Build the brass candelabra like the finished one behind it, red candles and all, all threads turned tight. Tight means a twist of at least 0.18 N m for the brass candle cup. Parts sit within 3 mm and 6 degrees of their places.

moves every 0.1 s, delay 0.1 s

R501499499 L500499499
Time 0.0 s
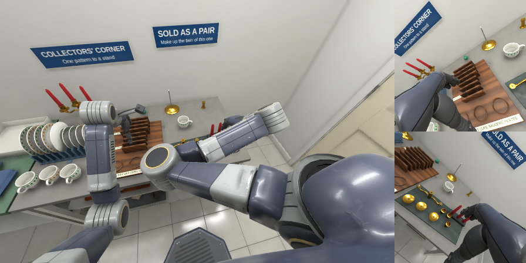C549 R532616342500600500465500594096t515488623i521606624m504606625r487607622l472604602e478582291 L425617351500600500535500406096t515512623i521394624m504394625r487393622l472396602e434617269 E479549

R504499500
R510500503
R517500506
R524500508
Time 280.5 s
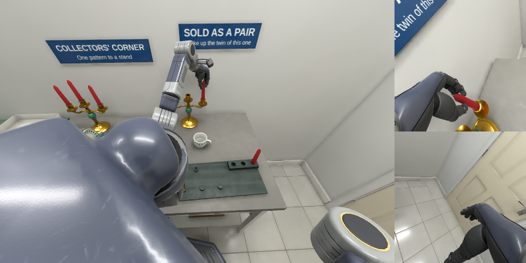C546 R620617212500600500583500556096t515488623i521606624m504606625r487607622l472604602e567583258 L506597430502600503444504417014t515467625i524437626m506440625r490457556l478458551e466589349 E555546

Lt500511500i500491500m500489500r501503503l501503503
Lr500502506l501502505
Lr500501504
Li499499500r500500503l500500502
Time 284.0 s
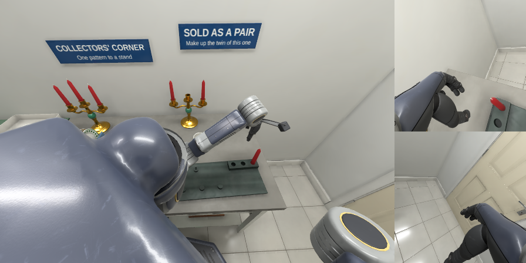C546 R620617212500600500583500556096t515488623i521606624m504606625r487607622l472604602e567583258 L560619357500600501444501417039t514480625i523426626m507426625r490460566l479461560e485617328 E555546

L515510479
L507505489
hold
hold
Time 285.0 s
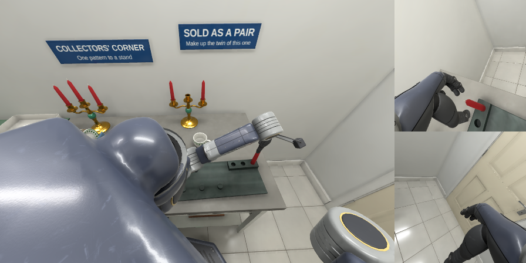C546 R620617212500600500583500557096t515488623i521606624m504606625r487607622l472604602e567583258 L568624347500600500444500417039t514480625i523426626m507426625r490460566l479461560e489618326 E555546

hold
hold
L500508500
L501516500
L501520500
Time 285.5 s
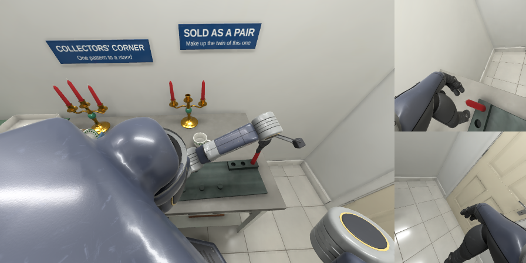C546 R620617212500600500583500557096t515488623i521606624m504606625r487607622l472604602e567583258 L568625347499600500444500417039t514480625i523426626m507426625r490460566l479461560e489619325 E555546

L500519499
L500518499
L499515499
L499509499
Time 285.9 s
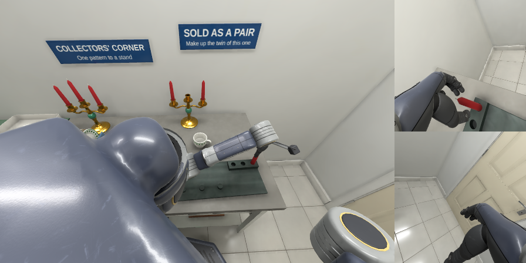C546 R620617212500600500583500557096t515488623i521606624m504606625r487607622l472604602e567583258 L568634347499600500444500417039t514480625i523426626m507426625r490460566l479461560e486623321 E555546

hold
hold
hold
Lt501494500i500506500m500504500
hold
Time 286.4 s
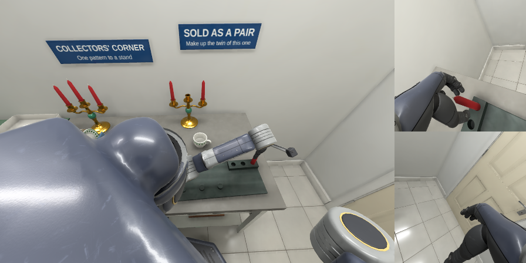C546 R620617212500600500583500557096t515488623i521606624m504606625r487607622l472604602e567583258 L568636347500600500444500417039t514480625i523426626m507426625r490460566l479461560e485624319 E555546

Li500506500m500504500
Lt500495500i500506500m500505500
Lt500496500i500506500
Lt500496500i500506500m500504500
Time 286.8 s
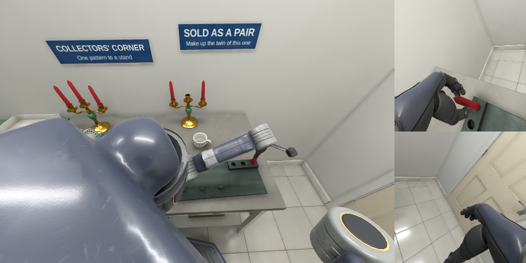C546 R620617212500600500583500557096t515488623i521606624m504606625r487607622l472604602e567583258 L568636347500600500444500417025t515473625i523434626m507432625r490460566l479461560e485624319 E555546

Lt500495500i500506500m500505500
Lt500495500i500506500
Lt500495500i500506500m500505500
Lt500500499i500502499m500505500
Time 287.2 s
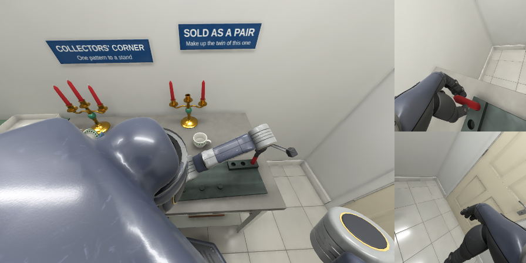C546 R620617212500600500583500557096t515488623i521606624m504606625r487607622l472604602e567583258 L568636347500600500444500417015t515469625i524441626m507437625r490460566l479461560e485624319 E555546

Lt500500499i500501499m500505500
Lm500505500
Lm500505500
Lm500505500
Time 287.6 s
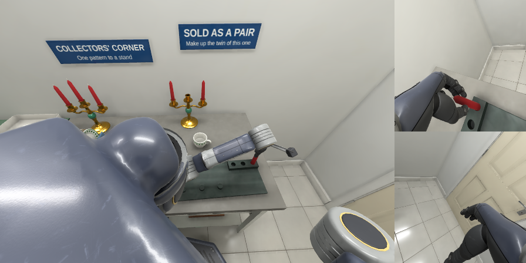C546 R620617212500600500583500557096t515488623i521606624m504606625r487607622l472604602e567583258 L568636347500600500444500417013t515470624i524441625m507443625r490460566l479461560e485624319 E555546

Lm500501500
Lt500493499i499503499m499501499r500500499l500500499
Lt501489497i499505498m499503497r500500497l500500497
Lt501489497
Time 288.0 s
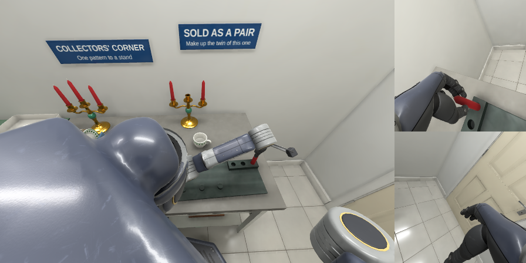C546 R620617212500600500583500557096t515488623i521606624m504606625r487607622l472604602e567583258 L568636347500600500444500417011t515469624i524442625m506444625r490460565l479461559e485624319 E555546

L499494499t501492498i499505499m500504498r500500497
L499484499m500503499r500500497l501499498
L498475501l501499498e507489515
L495472505t500493498r500500497l501499498e505488517
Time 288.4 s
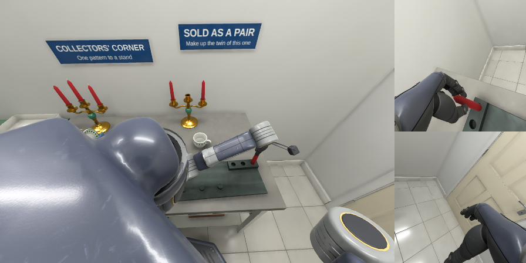C546 R620617212500600500583500557096t515488623i521606624m504606625r487607622l472604602e567583258 L568632347500600500444500417010t515468624i524442626m506445625r490460562l479460556e486623320 E555546

L485474514r500500497l500500498
L473478525
L465480532r500499498l500500498
L463480535
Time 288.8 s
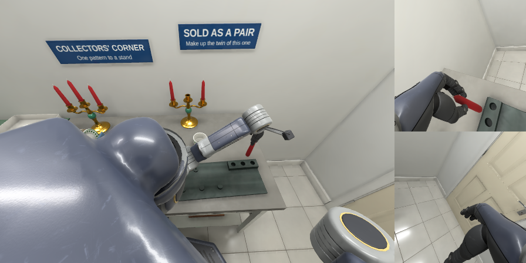C546 R620617212500600500582500557096t515488623i521606624m504606625r487607622l472604602e567583258 L560622356500600500444500417010t515468624i523442626m506445625r490460559l479460554e485619326 E555546

L463480535e481492511
L463480535r499499499l500499499e481490512
L463479535e482489513
L463478534e484487513
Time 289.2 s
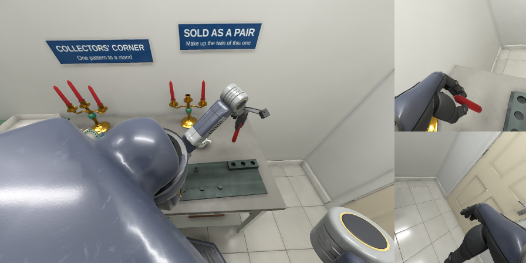C546 R620617212500600500583500556096t515488623i521606624m504606625r487607622l472604602e567583258 L544613372500600500444500417010t515468624i523442626m506445625r490459557l479459552e477616330 E555546

L463478534t501491498i499506498r500499499l500499499e485486513
L463477533t500492498i499505498e485484513
L463476532e485482514
L464475532
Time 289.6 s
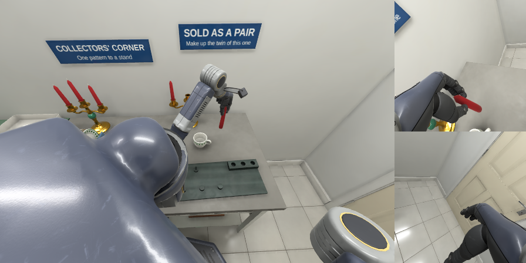C546 R620617212500600500583500557096t515488623i521606624m504606625r487607622l472604602e567583258 L528604387500600500444500417010t514468624i524442625m506445625r490458556l478458551e470610336 E555546

L464475532
L464475531t501490497i499506498m500504499r500499499
L464474531t501489497
L463474531m500504498
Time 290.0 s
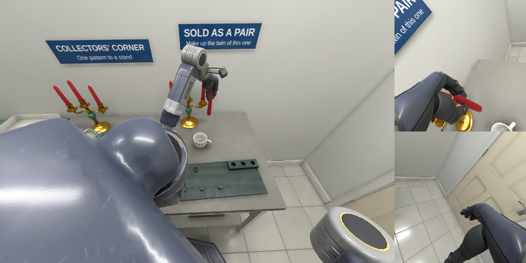C546 R620617212500600500583500557096t515488623i521606624m504606625r487607622l472604602e567583258 L512593402500600499444499417009t514468624i524442625m506445625r490457556l478458551e464600342 E555546

L463475531i499507498
L464477532e487470511
L464479534
L464483535
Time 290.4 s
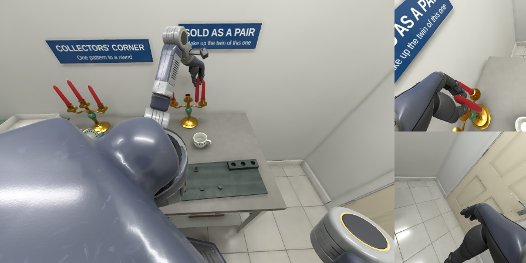C546 R620617212500600500582500557096t515488623i521606624m504606625r487607622l472604602e567583258 L496583417500600499444499417009t514468624i524443626m506445625r490457556l478458551e459588347 E555546

L469490531
L478499524501500501500
L488502515
L496501506
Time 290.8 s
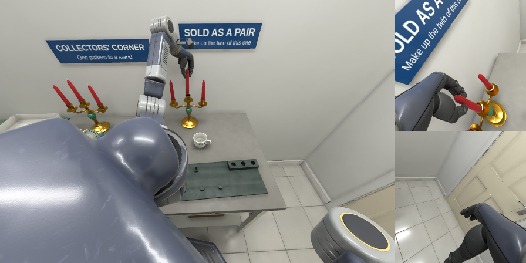C546 R620617212500600500583500557096t515488623i521606624m504606625r487607622l472604602e568583258 L485580430499600499444499417009t514468624i524443626m506445625r490457556l478458551e457576350 E555546

Lt502491498i499506498m500503499
Lt502493498i499505498m500502499
hold
hold
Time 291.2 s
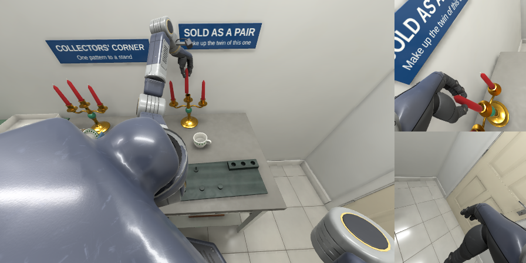C546 R620617212500600500583500557096t515488623i521606624m504606625r487607622l472604602e567583258 L484580431499600500444499417009t515468624i524443625m506445625r490457556l478458551e457575351 E555546

hold
L500499497
hold
hold
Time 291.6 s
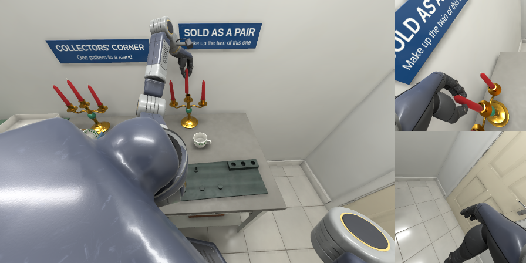C546 R620617212500600500583500556096t515488623i521606624m504606625r487607622l472604602e567583258 L485580430499600500444499417010t515468624i524443625m506445625r490457556l478458551e457576351 E555546

hold
L500504499502500497500
L500509500503500495500
L499511500
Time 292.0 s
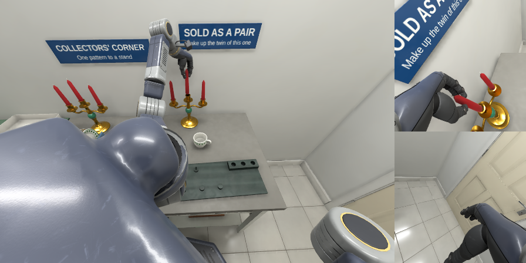C546 R620617212500600500583500557096t515488623i521606624m504606625r487607622l472604602e567583258 L485582431502600502444502417010t515468624i524443625m506445625r490457556l478458551e457577350 E555546

L500509499
L500508499
L500508498
L500508498
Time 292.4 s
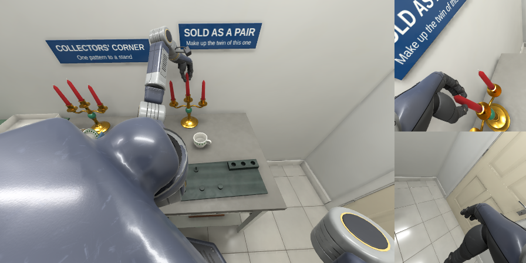C546 R620617212500600500583500557096t515488623i521606624m504606625r487607622l472604602e567583258 L485587431503600502444504417010t515468624i524443625m506445625r490457556l478458551e457581349 E555546

L499508498
hold
hold
hold
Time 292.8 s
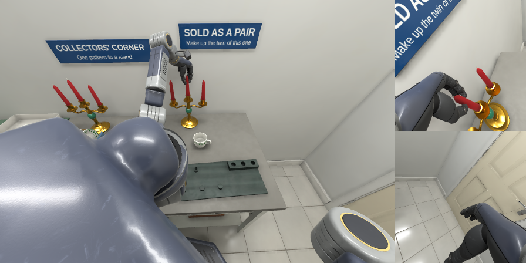C546 R620617212500600500583500557096t515488623i521606624m504606625r487607622l472604602e567583258 L485589431503600502444504417010t515468624i524443625m506445625r490457556l478458551e456584348 E555546

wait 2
L500499498t501496499i499503499m500501500
Lt500501500i500501500m500501500
Lt500502500i500498500m500498500
Lt500503500i500497500m500497500
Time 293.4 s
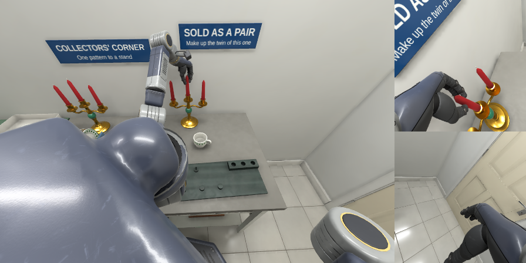C546 R620617212500600500583500557096t515488623i521606624m504606625r487607622l472604602e567583258 L485589431503600502444504417011t515470624i524442626m506445625r490457556l478458551e456584348 E555546

Lt500503500i500496500m500495500
Lt500507500i500491500m500488500r500501502l500501501
Lt500509500i500488500m500486500r500503503l501502505
Lt500506500r500502506l500501503
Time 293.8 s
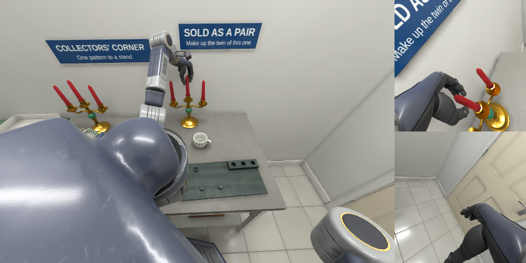C546 R620617212500600500583500557096t515488623i521606624m504606625r487607622l472604602e567583258 L485589431503600502444504417024t515475624i524436625m506436625r490458557l478458552e456584348 E555546

Lm500494500r500501504l501502505
Ll500501504
Lr500500502
Lr500500502l501501502
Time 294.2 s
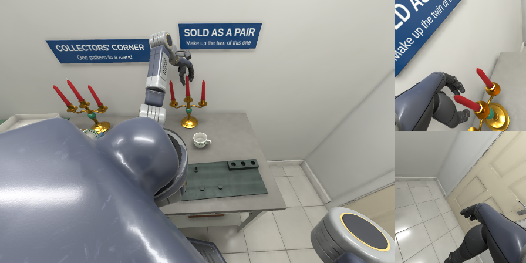C546 R620617212500600500583500557096t515488623i521606624m504606625r487607622l472604602e567583258 L485589431503600502444504417036t515479624i524428625m506428625r490459561l478461557e456584348 E555546

Ll501500501
Lr500500502l501500501
Lr500500502l500500501
Lr500500502
Lr500500502
L500493499
L499484498
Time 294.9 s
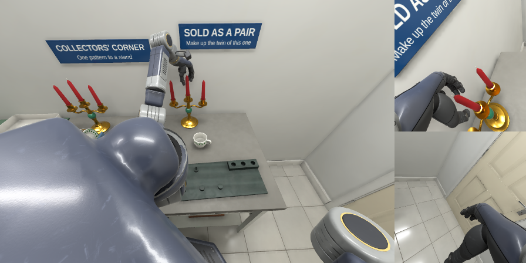C546 R620617212500600500583500557096t515488623i521606624m504606625r487607622l472604602e567583258 L485589431503600502444504417037t515479624i524428625m506428625r490460566l479461560e456584348 E555546

L499473497
L499466496
L499461491e497475505
L498460481
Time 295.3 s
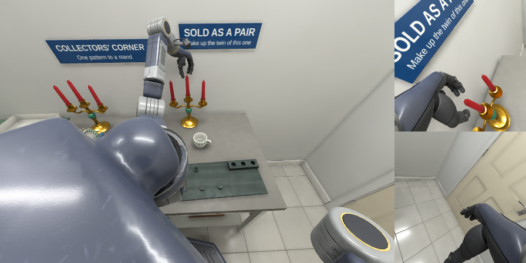C546 R620617212500600500583500557096t515488623i521606624m504606625r487607622l472604602e567583258 L484577430503600502444504417037t515479624i524428625m506428625r490460566l479461560e457577350 E555546

L497459473
L498460470
L499465473
L499475480
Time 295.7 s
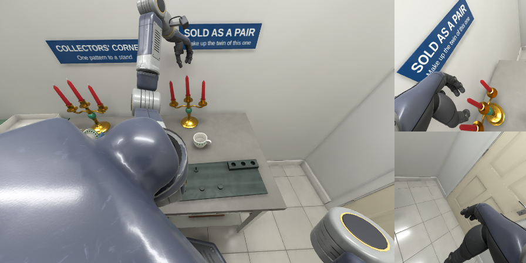C546 R620617212500600500583500557096t515488623i521606624m504606625r487607622l472604602e567583258 L484560420503600503444504417037t515479624i524428625m506428625r490460566l479461560e454570351 E555546

L499485488
hold
hold
hold
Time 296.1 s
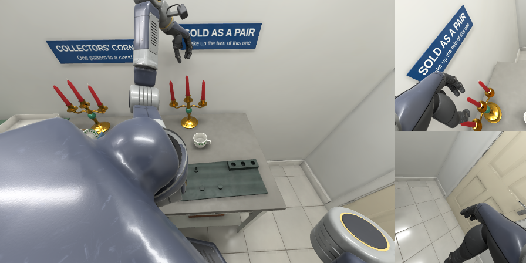C546 R620617212500600500583500557096t515488623i521606624m504606625r487607622l472604602e567583258 L483555416503600503444504417037t515479624i524428625m506428625r490460566l479461560e453567351 E555546

L500499498
hold
hold
hold
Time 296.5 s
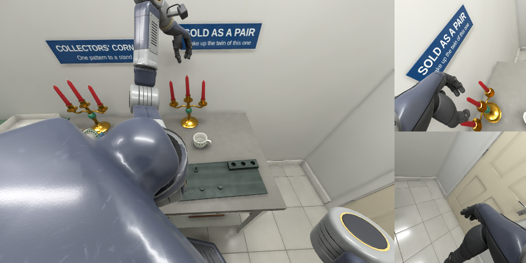C546 R620617212500600500583500557096t515488623i521606624m504606625r487607622l472604602e567583258 L483555416503600502444504417037t515479624i524428625m506428625r490460566l479461560e454567351 E555546

hold
hold
hold
hold
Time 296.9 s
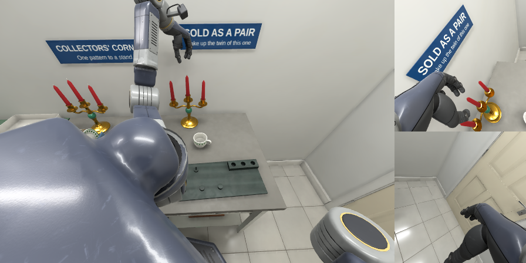C546 R620617212500600500583500557096t515488623i521606624m504606625r487607622l472604602e567583258 L483555416503600502444504417037t515479624i524428625m506428625r490460566l479461560e454567351 E555546

done
